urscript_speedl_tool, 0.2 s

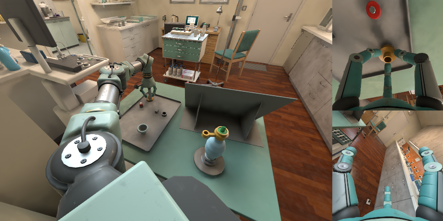R 529 312 -292, 41 7 91, 86 -37 -36, 142, tips 0 -82 147, 71 41 147, -71 41 147. L -115 514 712, 0 100 0, -96 0 27, 35, tips 0 25 146, 22 -13 147, -23 -13 146. Base. Head 50 42. Camera 547, 0 67 74, 100 0 0

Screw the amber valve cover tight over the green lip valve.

speedl(in_tool([0.000, 0.000, 0.000, 0.00, 0.00, 0.00]), a=5) # right
rq_move(0) # right
set_thumb([0.000, 0.000, 0.000]) # right
set_index([0.000, 0.000, 0.000]) # right
set_middle([0.000, 0.000, 0.000]) # right
speedl(in_tool([0.000, 0.000, 0.000, 0.00, 0.00, 0.00]), a=5) # left
rq_move(206) # left
set_thumb([0.000, -0.020, 0.000]) # left
set_index([-0.027, 0.009, 0.000]) # left
set_middle([0.022, 0.013, 0.000]) # left
set_base([0.000, 0.000, 0.00])
set_head([0.00, 0.00])
